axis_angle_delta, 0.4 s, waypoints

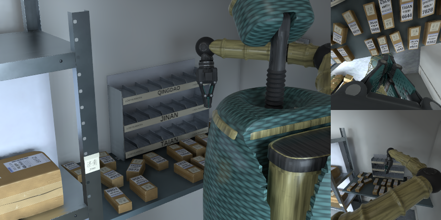R 751 -234 275, -27 10 -96, -35 -94 0, 0. Base. Camera -758 665 910, 85 -40 -35, -43 -90 -1

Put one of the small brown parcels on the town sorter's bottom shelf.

position: 10.7 -8.7 -4.6; rotation: -0.06 -0.35 0.94 24.9
base: 0.0 0.0 0.0
